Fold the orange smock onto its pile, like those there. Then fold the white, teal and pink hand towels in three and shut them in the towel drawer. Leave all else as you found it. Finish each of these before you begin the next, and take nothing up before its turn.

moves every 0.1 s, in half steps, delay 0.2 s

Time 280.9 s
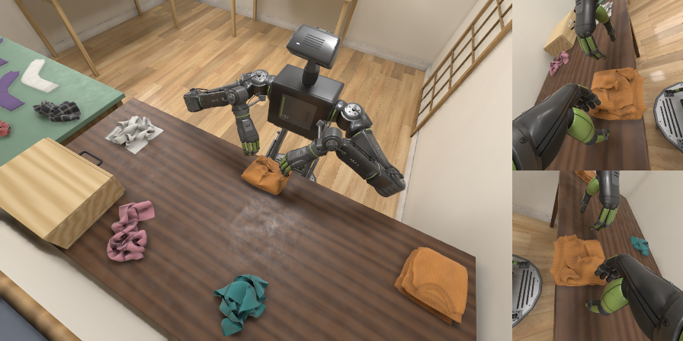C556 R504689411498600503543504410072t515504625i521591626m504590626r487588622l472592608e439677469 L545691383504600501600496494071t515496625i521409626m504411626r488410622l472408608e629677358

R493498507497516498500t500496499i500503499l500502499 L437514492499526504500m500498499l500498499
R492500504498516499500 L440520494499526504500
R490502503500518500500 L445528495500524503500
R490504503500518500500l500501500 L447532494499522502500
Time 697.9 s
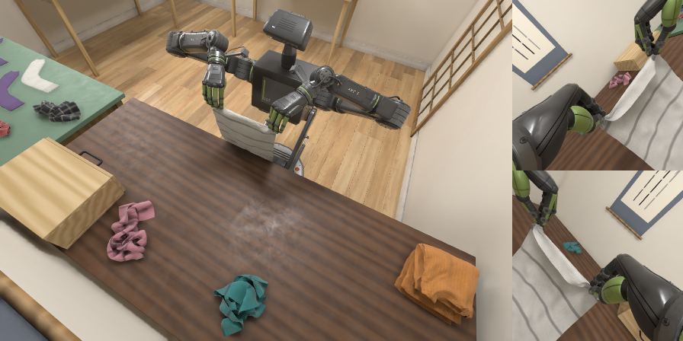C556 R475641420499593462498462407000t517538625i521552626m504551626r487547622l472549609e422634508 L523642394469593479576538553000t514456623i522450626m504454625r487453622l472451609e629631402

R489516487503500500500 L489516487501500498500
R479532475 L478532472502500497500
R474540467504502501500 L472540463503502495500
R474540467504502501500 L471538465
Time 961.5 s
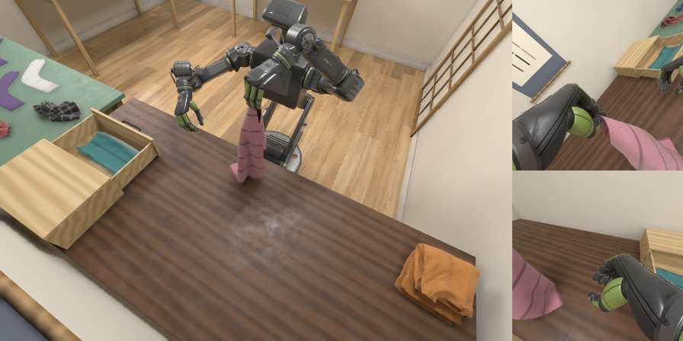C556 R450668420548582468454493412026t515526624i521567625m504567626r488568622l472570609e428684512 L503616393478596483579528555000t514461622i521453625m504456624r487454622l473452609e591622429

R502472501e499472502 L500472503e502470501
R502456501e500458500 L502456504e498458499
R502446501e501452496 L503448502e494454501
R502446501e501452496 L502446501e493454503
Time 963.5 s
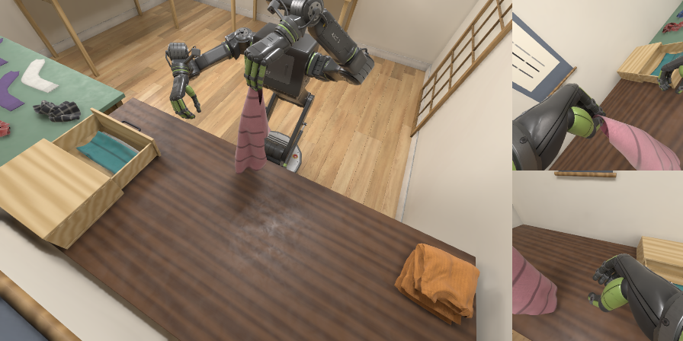C556 R450651420548582468454493412026t515526624i521567625m504567626r488568622l472570609e428666512 L503598393478596483579528555000t514461622i521453625m504456624r487454622l473452609e592605429

R522520528496516492500 L493496507502494501500
R524524532495518489500 L490496510500492500500
R524524532495518489500 L490496510497492500500
R524524532495518489500 L490498507499492502500
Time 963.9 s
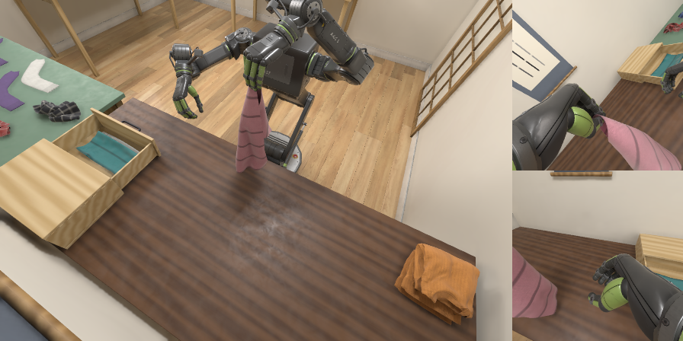C556 R452653422549580464448493415026t515526624i521567625m504567626r488568622l472570609e427669515 L502598393478596484577527557000t514461622i521453625m504456624r487454622l473452609e591604429

R525524530495518489500 L491498506500492500500
R526524529495516489500 L491496506500492500500
R527526527495518489500 L490496507499492502500
R531530522493518490500 L491498509499492502500
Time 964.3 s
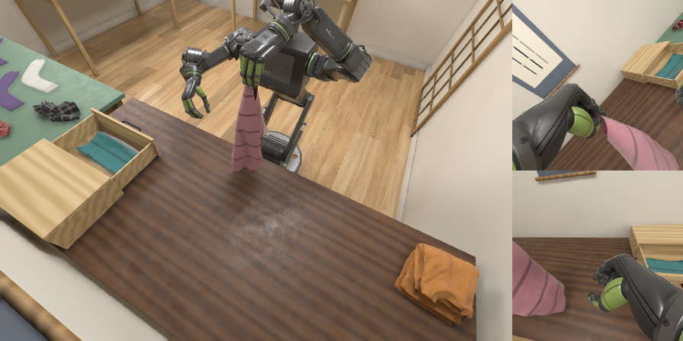C556 R458659429549573453435495424026t515526624i521567625m504567626r488568622l472570609e427678523 L499598395479596481573528562000t514461622i521453625m504456624r487454622l473452609e589602430

R538532520491520489500 L493498507500492500500
R542532517491520489500 L493496507500492500500
R541534515490520490500 L490496507499492502500
R542534513490518490500 L490496507499492502500
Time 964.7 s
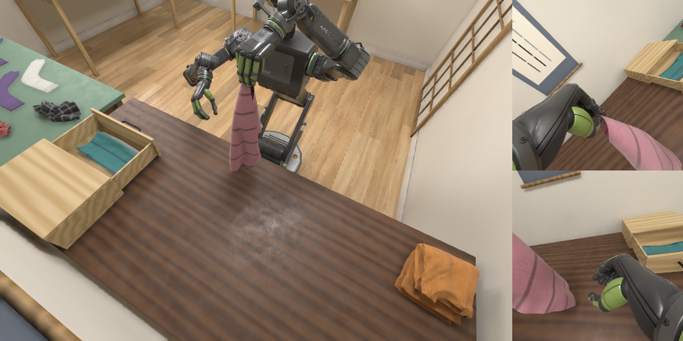C556 R465666433547566442425497435026t515526624i521567625m504567626r488568622l472570609e431687527 L497598396480596480569528566000t514461622i521453625m504456624r487454622l473452609e586601431

R542534513489518487500 L490496507499492502500
R542534513489520487500 L491496509500492500500
R543532511490520490500 L491498509500494500500
R543528506490520493500e543540489 L491498506499494502500
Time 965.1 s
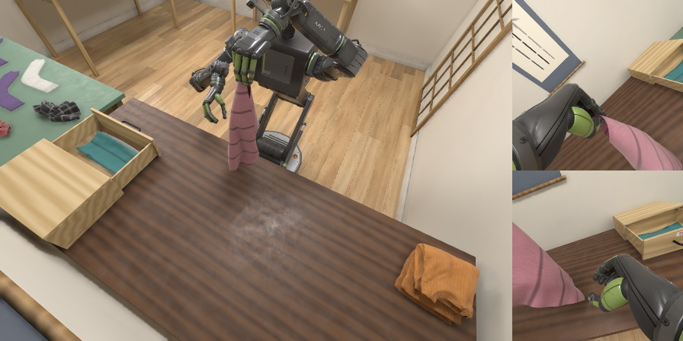C556 R473674435543557430416499446026t515526624i521567625m504567626r488568622l472570609e438698528 L494598397480596478565530570000t514461622i521453625m504456624r487454622l473452609e584600432

R543528499492520497500e546534481 L491498506499492502500
R542526496492522497500e552534476 L491496509500492500500
R541524495492522497500 L491496509500492500500
R541524495492520497500 L490496507499492502500
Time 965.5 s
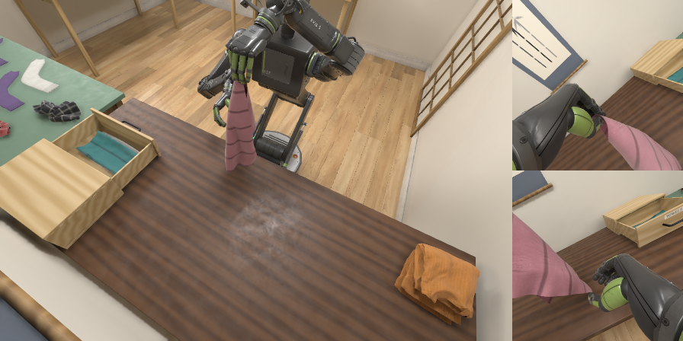C556 R481679436536551422409500458026t515526624i521567625m504567626r488568622l472570609e445704526 L492598398481595477562530573000t514461622i521453625m504456624r487454622l473452609e582599433

R541524495492520497500 L489496509499492502500
R542526493492522497500 L490498507499492502500
R539524494493520500500 L491498509500492500500
R524514497496512499500
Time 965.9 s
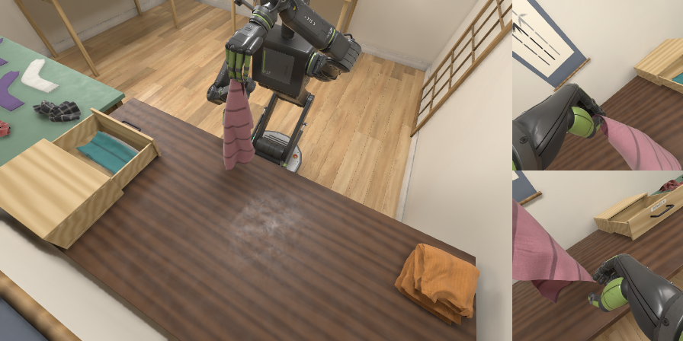C556 R489685434524545414404500473026t515526624i521567625m504567626r488568622l472570609e458711522 L490597399481595476557531576000t515461622i521453625m504456624r487454622l473452609e579598435

L498496503
hold
hold
hold
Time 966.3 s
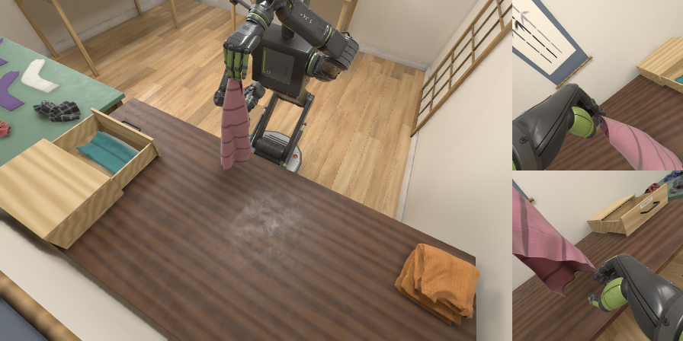C556 R494688433516542411402500482026t515526624i521567625m504567626r488568622l472570609e466714520 L489597400482595475554530578000t514461622i521453625m504456624r487454622l473452609e577597436

R502496501
hold
hold
hold
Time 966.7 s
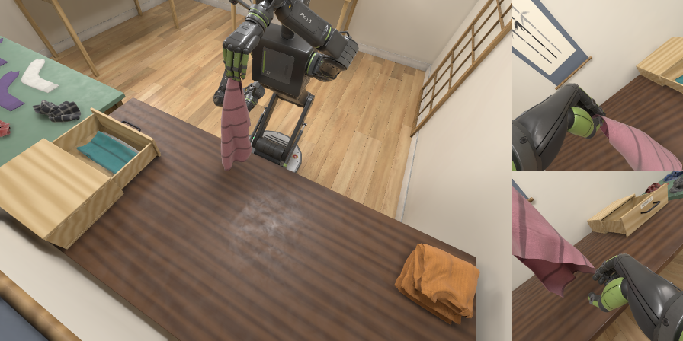C556 R494688433516542411402500482026t515526624i521567625m504567626r488568622l472570609e466714520 L488597400482595475554530578000t514461622i521453625m504456624r487454622l473452609e577597436

hold
hold
hold
hold
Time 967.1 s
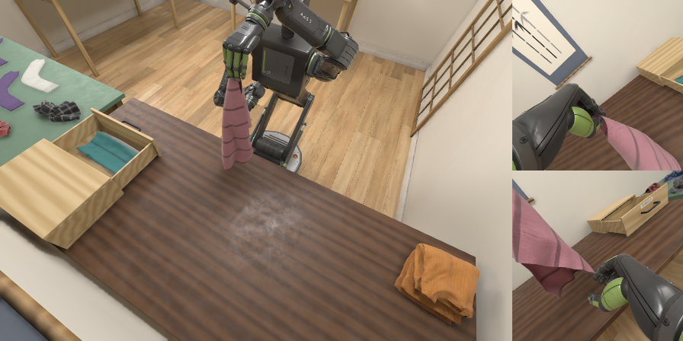C556 R494688433516542411402500482026t515526624i521567625m504567626r488568622l472570609e466714520 L489597400482595475554530578000t514461622i521453625m504456624r487454622l473452609e577597436

hold
hold
hold
hold
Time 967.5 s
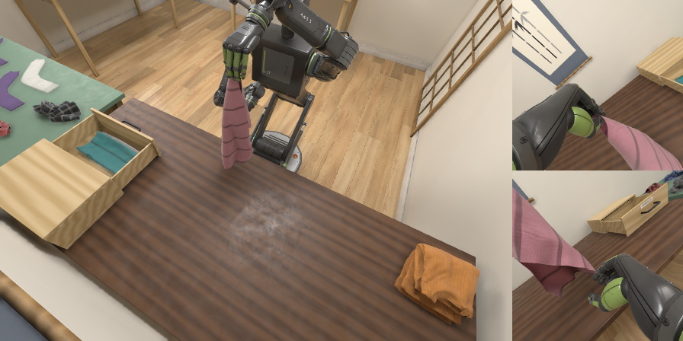C556 R494688433516542411402500482026t515526624i521567625m504567626r488568622l472570609e466714520 L489597400482595475554530578000t514461622i521453625m504456624r487454622l473452609e577597436

hold
hold
hold
hold
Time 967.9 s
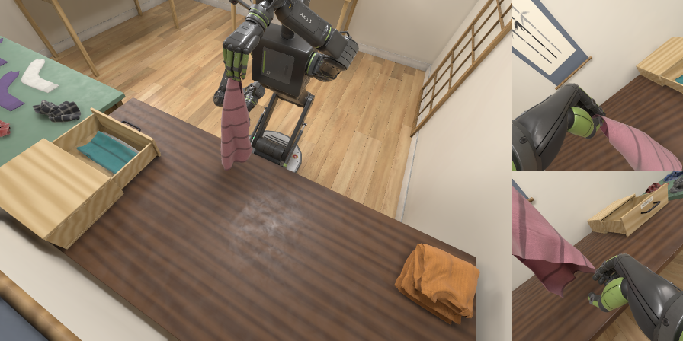C556 R494688433516542411402500482026t515526624i521567625m504567626r488568622l472570609e466714520 L489597400482595475554530578000t514461622i521453625m504456624r487454622l473452609e577597436

hold
hold
hold
hold
hold
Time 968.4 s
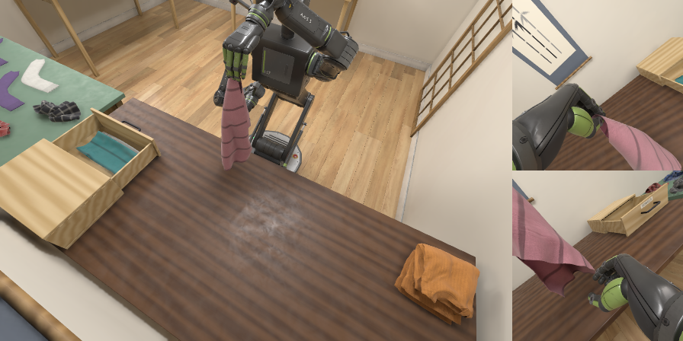C556 R494688433516542411402500482026t515526624i521567625m504567626r488568622l472570609e466714520 L489597400482595475554530578000t514461622i521453625m504456624r487454622l473452609e577597436

hold
hold
hold
hold
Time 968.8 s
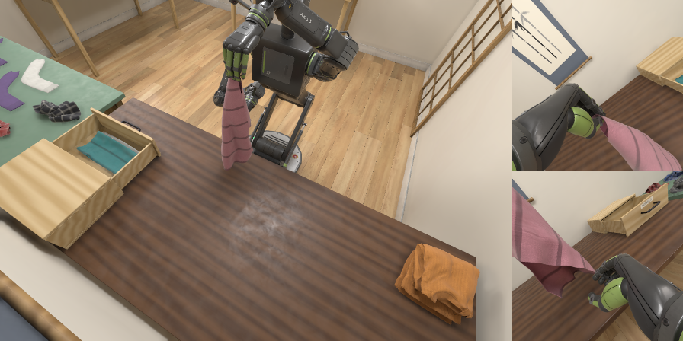C556 R494688433516542411402500482026t515526624i521567625m504567626r488568622l472570609e466714520 L489597400482595475554530578000t514461622i521453625m504456624r487454622l473452609e577597436

hold
R515502489493510500500t500493500i500507500m500508499r500507500l500507500e519500484
R530504475487520501500t500489500i500511500m500511499r500511500l500511500e544502470
R539504469484524501500m500510500e557504465 L503498502
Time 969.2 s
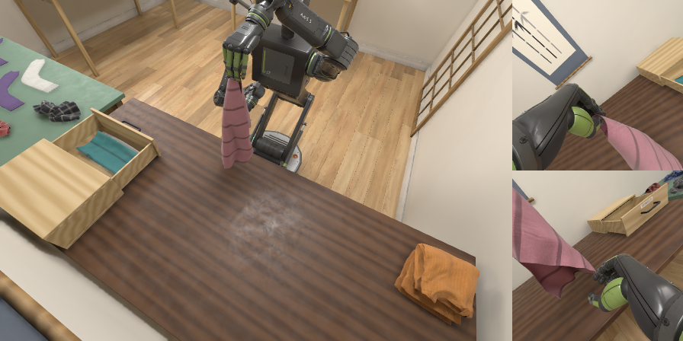C556 R495689432514541410401500485028t515525624i521568625m504568626r488569622l472571609e467714519 L488597400482595475554530578000t514461622i521453625m504456624r487454622l473452609e577597436

R539502469484522498500e559502466
R536502467484522498500e557496465
R533504464486524500500e547486458
R531504461487524501500e539474449
